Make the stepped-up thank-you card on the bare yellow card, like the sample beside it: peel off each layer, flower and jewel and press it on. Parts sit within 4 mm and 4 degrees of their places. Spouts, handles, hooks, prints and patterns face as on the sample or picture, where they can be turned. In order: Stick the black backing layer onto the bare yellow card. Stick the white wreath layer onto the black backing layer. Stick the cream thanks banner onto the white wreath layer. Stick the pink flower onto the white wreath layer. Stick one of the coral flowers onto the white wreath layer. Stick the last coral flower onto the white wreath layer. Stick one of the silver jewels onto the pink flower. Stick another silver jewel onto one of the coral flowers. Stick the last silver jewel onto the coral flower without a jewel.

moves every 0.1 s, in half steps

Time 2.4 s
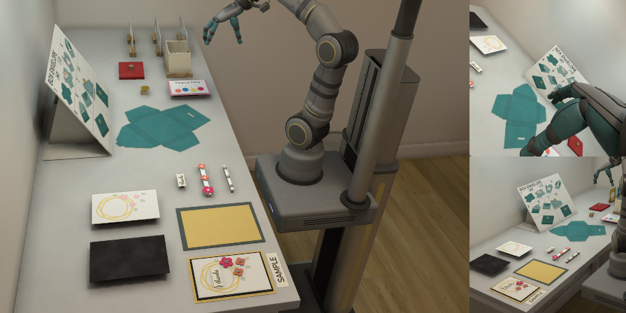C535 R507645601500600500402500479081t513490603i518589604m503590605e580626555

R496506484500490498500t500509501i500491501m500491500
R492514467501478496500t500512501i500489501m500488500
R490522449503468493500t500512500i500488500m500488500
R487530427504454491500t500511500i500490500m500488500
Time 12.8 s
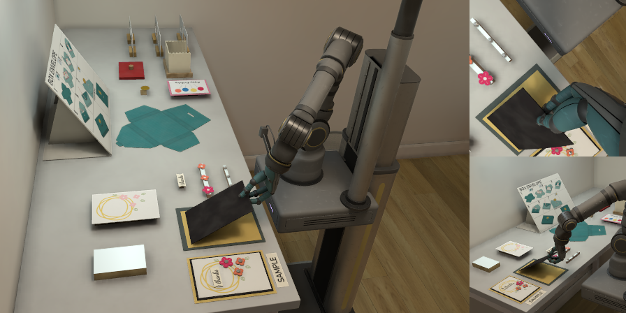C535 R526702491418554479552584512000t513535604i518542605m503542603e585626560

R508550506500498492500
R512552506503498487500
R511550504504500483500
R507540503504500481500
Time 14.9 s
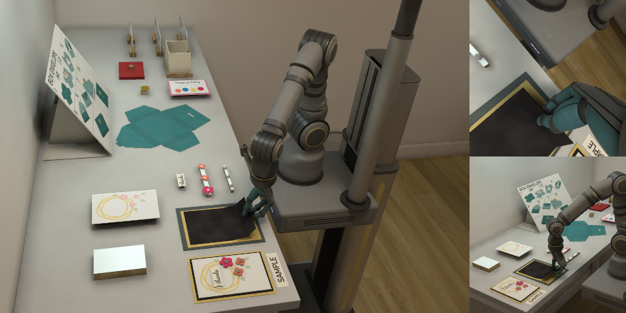C535 R529717492445582484579557520000t513535604i518542605m504543603e567626553

R494502501505500478500
R494500499503500479500
R494500499503500479500
R494502501504500481500
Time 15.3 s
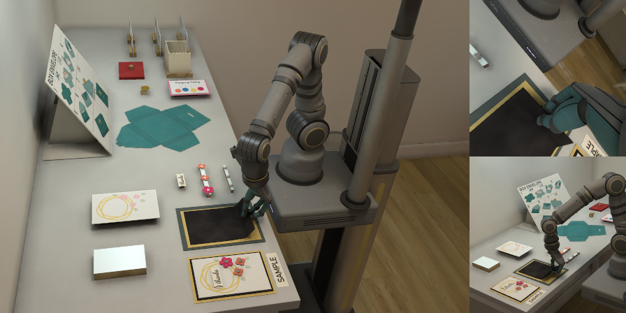C535 R529717492456589486586546522000t513535604i518542605m504543604e561627551

R496504501503500485500
R496504501502500489500
R498506500502500491500
R498508500502500491500m501486491
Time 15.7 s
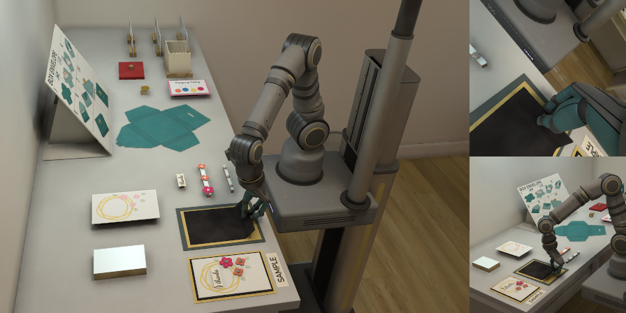C535 R529718492463592488589539522000t513535604i518542605m504543604e557628550

R498508500503500493500
R496504501501500494500
R496502501503500493500
R494502499502500491500
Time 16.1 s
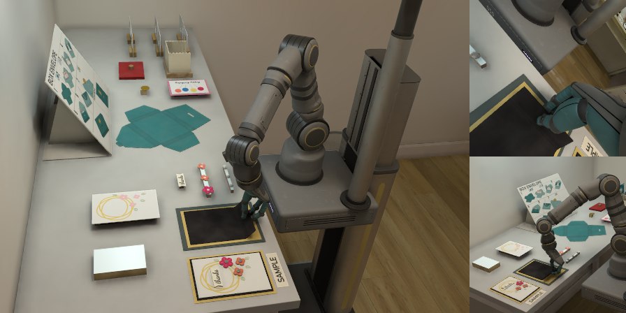C535 R529718492467594489591535523000t513535604i518543605m503543604e555628549

R494500499502500491500
R494500499500502492500
hold
hold
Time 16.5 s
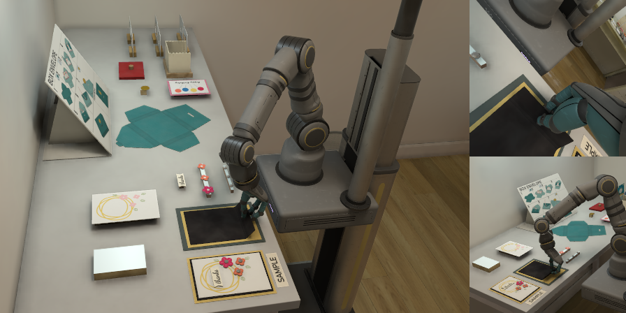C535 R528718492470595490592531523000t513535604i518543605m503543604e553629549

Rm502484490
R498502500
hold
R496502501501500498500t503529484i498484491m501488492
R494502499503500487500t501511496i499494498m501496498
R489502498507500476500t500499500i500501500m499500500
R485502497509498467500t500499500m499501500
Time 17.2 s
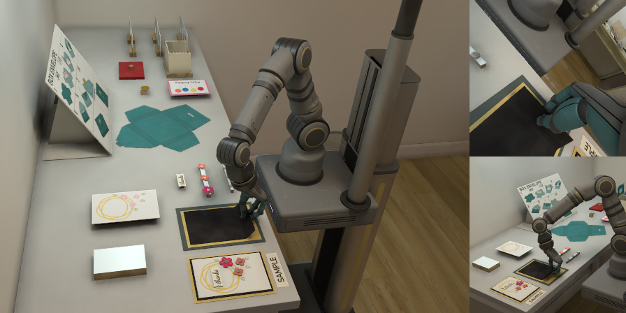C535 R528718492477597491594525523000t513534604i518544605m504545605e549631548

R483504498511498467500t500498500i500501500m499501500
R483504498513500466500t500498499i500501499m500502499e430542483
R485506497513500466500t500493500i500504499m500505499
R485506497510500465500t500486500i500511499m500512500
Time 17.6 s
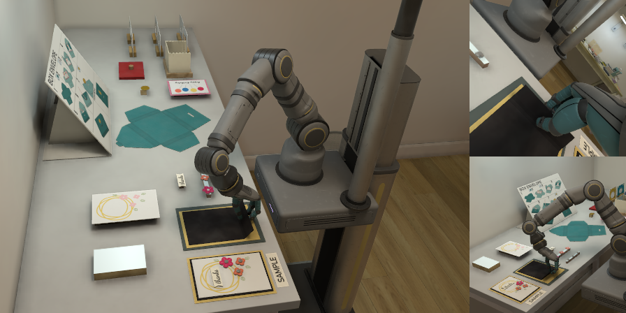C535 R527718492498600499597502525004t513531604i518548605m503548604e537637545

R489506498510500465500t500480500i500518499m500515501
R489506498510500465500t500481499i499518498
R491508498511500467500t500488500i500509500m501506501
Rt500495500i500501501
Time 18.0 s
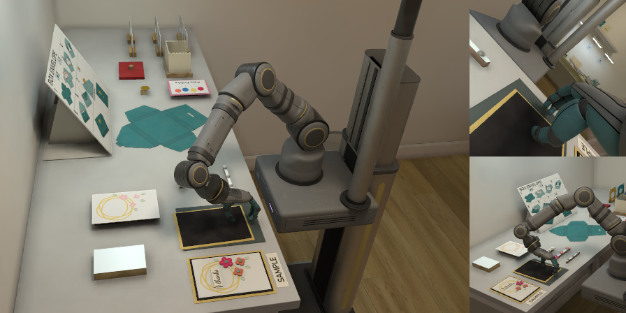C535 R526719491520598505595479524035t513517603i517566604m503562605e528646541

R499508502i500496501
R503508503t499495502
Ri500498500
hold
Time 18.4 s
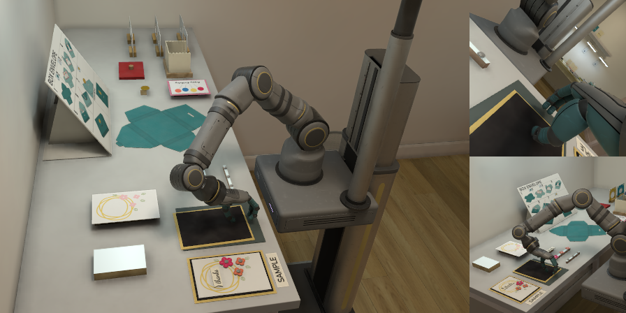C535 R525718491523597506594476524033t513517603i518562605m504562606e527647541

Rt499495502
hold
Ri500506501m500507500
Ri500514500m500514499
Rm500513500
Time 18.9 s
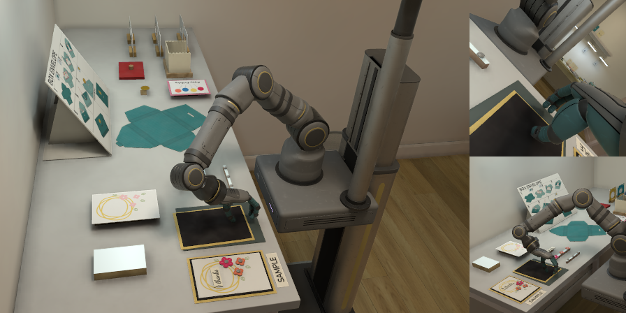C535 R525718491523597506594477524038t513517605i518568606m504568606e527647541

hold
Rm500503500
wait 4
Rt500495501
hold
hold
R500496502t500503500i500493500m500494500
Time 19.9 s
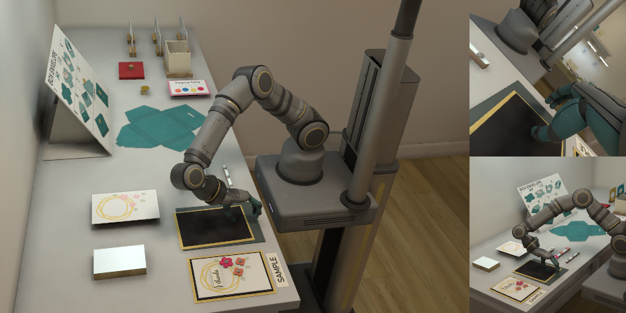C535 R525718491522597506594477524047t513517605i518576605m504576605e527647541

R497482503500500500500t500508500i500487500m500489500
R477470507497500513500t500504499i500487500m500488500
R458466512492500527500t500504499i500488500m500488500
R442472516490500537500t500503500i500488500m500488500
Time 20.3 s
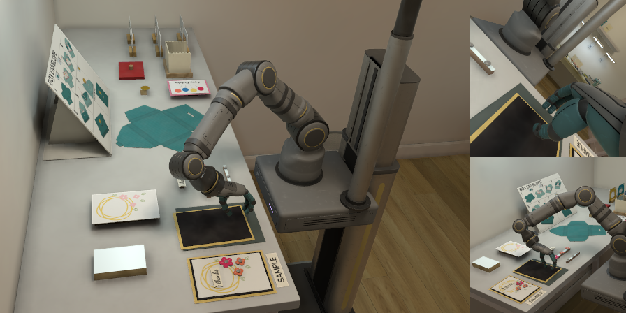C535 R520714493513599503596487525027t513522604i518561605m504563605e529644542

R436478517489502542500t500503500i500499500m500500499
R434482517490502543500t501517495i500492498m500497498
R434484517488502546500t500501500i500497500m500496500
R436488517490500545500t501508498i500492499m500495500
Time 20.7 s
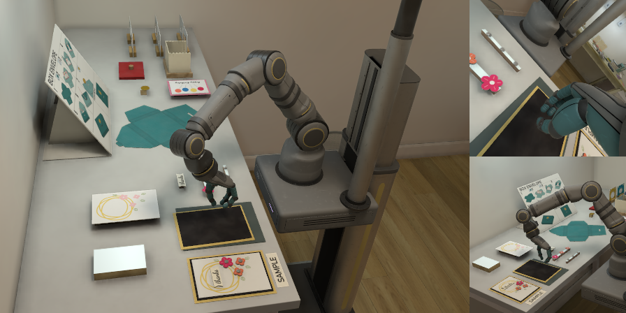C535 R508711495485599496596515523013t513531603i518554605m504557605e535638546

R439492518490500543500t502516493i499486496m500491498
R440498516490500543500t500495501i500500501m500498500
R442502517490502543500m500499501
R446506515490502543500
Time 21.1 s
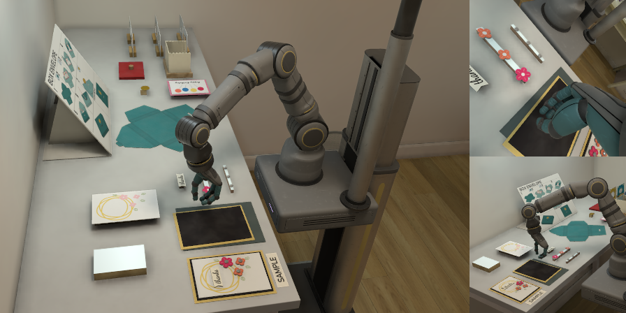C535 R497710497462592491590539522008t513531603i517551605m504553604e541634549

R448508514490502543500
R448512514490500543500
R448512514490500545500i500501500
R450512514490500543500
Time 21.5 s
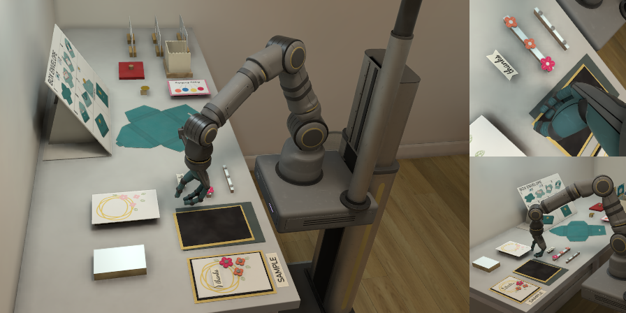C535 R486712500435575485573566517016t513525604i518554606m504554605e547631552

R452510513491502541500
R463510511493500530500
R475506508495500522500
R487504505496500511500
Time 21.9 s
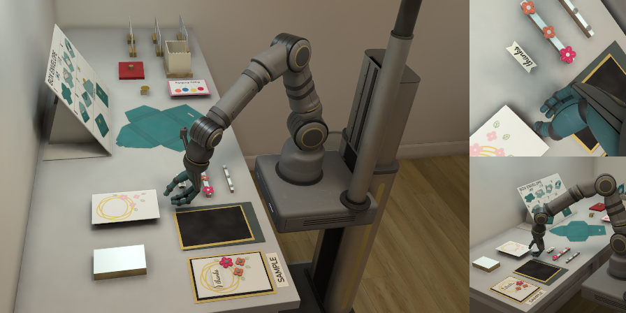C535 R479713502423561482559579514017t513525604i518554606m504554605e550629552

hold
R498500500
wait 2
R489508498
R477514497
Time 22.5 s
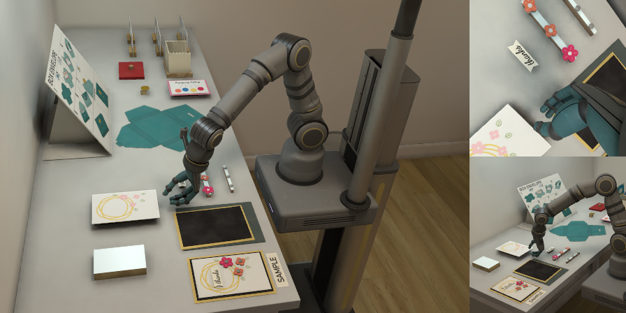C535 R478713501422560482559580513017t513525604i518554606m504554605e550629552

R464520494
R457520492
R459514491
R466506494
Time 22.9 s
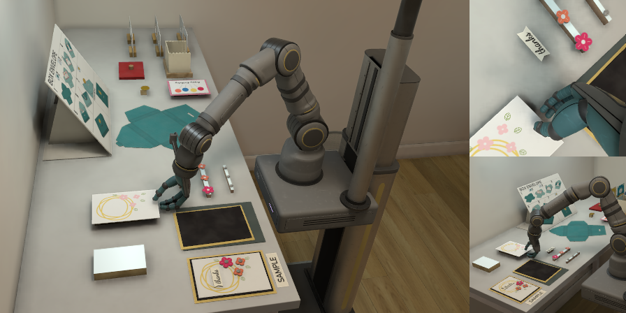C535 R472716500422561482559580514017t513525604i518554606m504554605e543633551

R479500497
hold
hold
hold
hold
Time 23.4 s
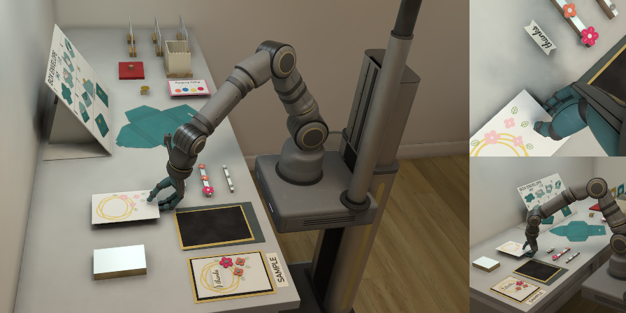C535 R469717499422560482559580513017t513525604i518554606m504554605e541634550

hold
Rt500504500i500494500m500495500
hold
Ri500494500m500495500
Rt500504500i500493499m500495499
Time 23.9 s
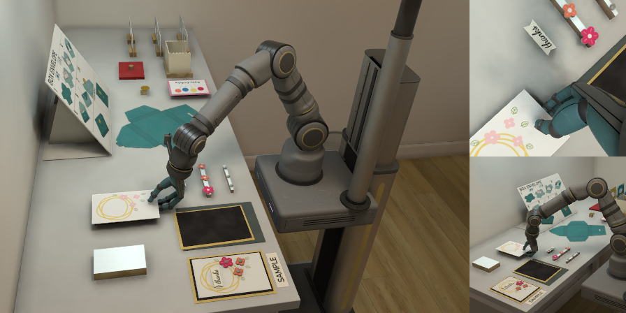C535 R469717499422560482559580513008t513529604i518548606m504549605e541634550

Ri500493500m500495500
Rt500503500m500495500
Rt499500500m500495500
R496500501t500507498i499493498m500499499
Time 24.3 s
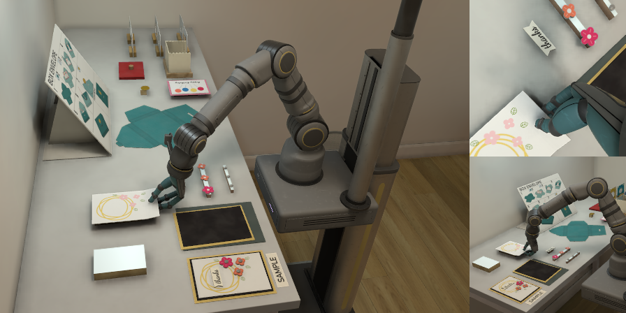C535 R469717499422560482559580513002t513529605i518544606m504543605e541634550

Rt502522490i498485492m500495496
Rt505535480i498477486m501491493
Rt506537477i497477485m501490494
hold
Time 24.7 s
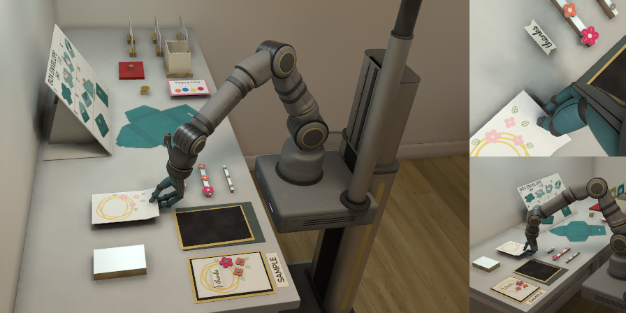C535 R468717499422560482559580513000t513533603i518541605m504542603e541634550

R498494500501500498500i497477486
R496482499501500494500t506534479
R489466498502500489500t506533479m503490494
R478452495503500485500
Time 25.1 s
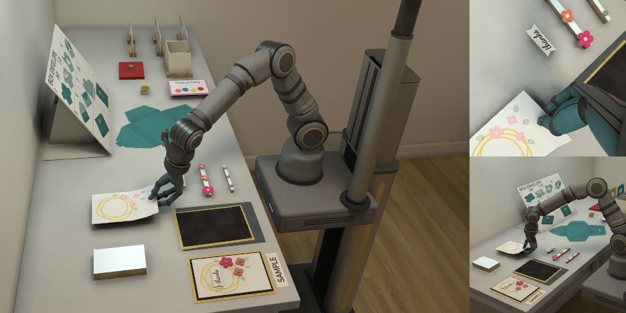C535 R468713499425563483562577514000t513534603i518542605m502543604e541634550

R472448494504500483500
R470448493503500485500
R476450495502500491500
R487450499500500500500
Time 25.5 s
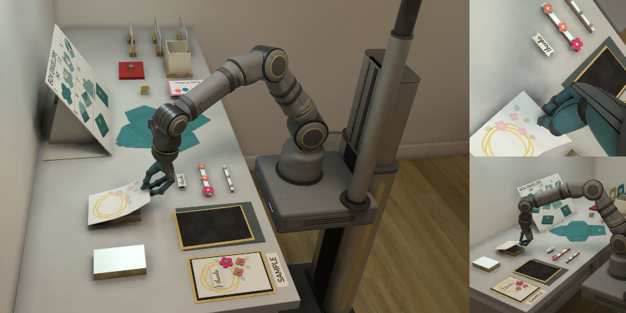C535 R463704498430570484568572515000t513534603i518541605m503542603e536637549

R500452502498500511500
R513450505495500524500
R535458502493500530500
R563468498492498528500
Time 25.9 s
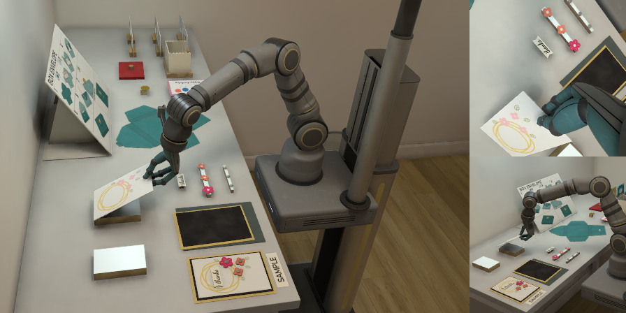C535 R467695498421559482557581513000t513534603i518541605m503542603e544632551

R591484493495498522500
R608498489
R618510485
R619514483500498498500
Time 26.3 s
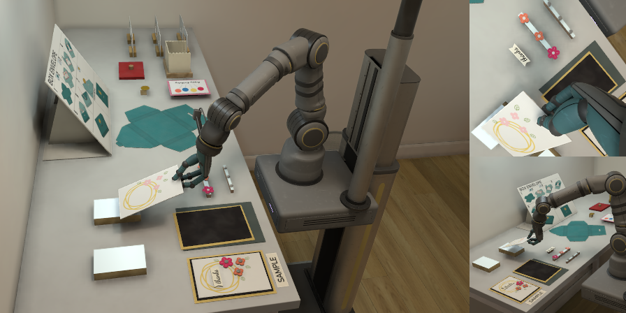C535 R486695496417552480551585512000t513534603i518541605m503542603e561626554

R621514482
R619514483
R617514483502498500500
R611514484
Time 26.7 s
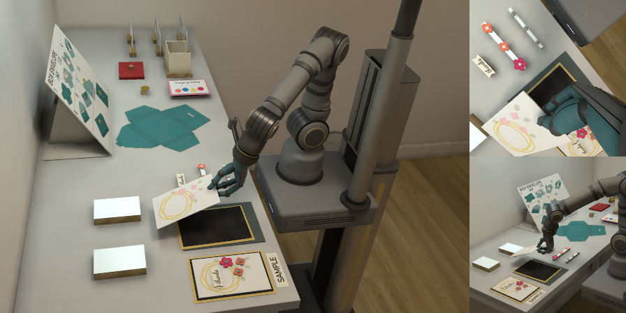C535 R508697492417552479551585513000t513534603i518541605m503542603e575625556

R595512486
R570508490500498498500
R540504495
R516502498
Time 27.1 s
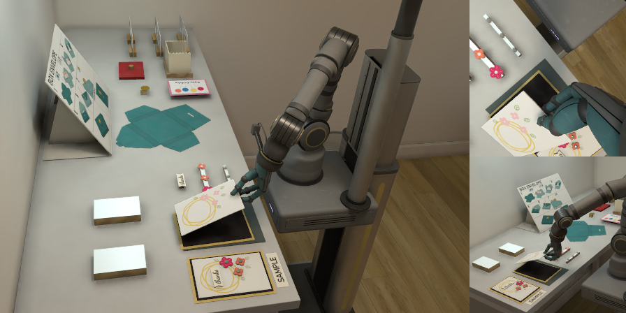C535 R521699490418553479551585513000t513534603i518541605m503542603e582626558

hold
hold
hold
R499512502
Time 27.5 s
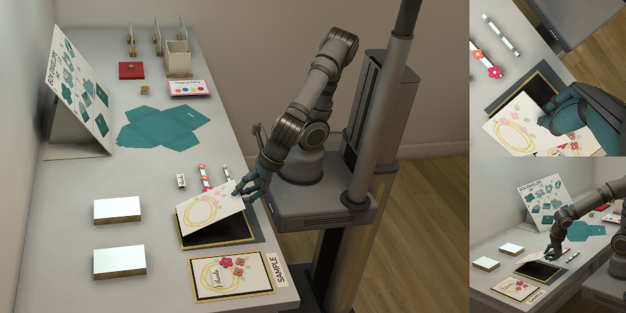C535 R521699490418553479551585514000t513534603i518541605m503542603e582626558

R499526502500500498500
R503540503501500494500
R507548504502500489500i497476485m502489494
R512550506503500487500
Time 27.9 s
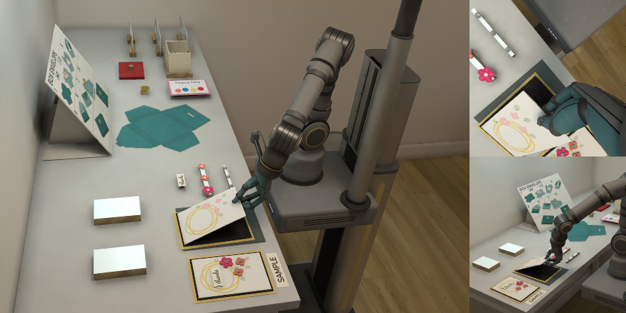C535 R522707491420556479554583514000t513534603i518541605m502542603e579625557

R511548504504500483500
R507536503506500480500
R503526503506500480500
R499514502504500483500
